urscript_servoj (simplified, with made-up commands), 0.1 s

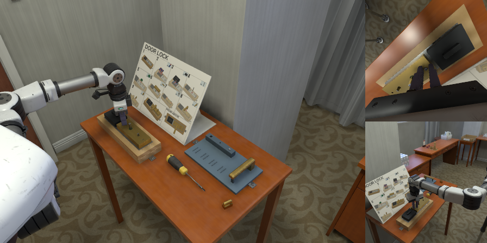R joints -64 97 95 92 83 85 -160, 763 174 83, 0 0 -100, 73 68 0, 15. Torso joints 629. Base. Camera 79 -504 865, 65 38 -65, 48 -88 -4
servoj([-1.1184, 1.6999, 1.6529, 1.6051, 1.4480, 1.4876, -2.7953])
rq_move(221)
set_torso([0.629])
set_base([0.000, 0.000, 0.0000])

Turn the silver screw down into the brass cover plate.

servoj([-1.1189, 1.6972, 1.6503, 1.6053, 1.4508, 1.4898, -2.6909])
rq_move(255)
set_base([0.000, 0.000, -0.0002])
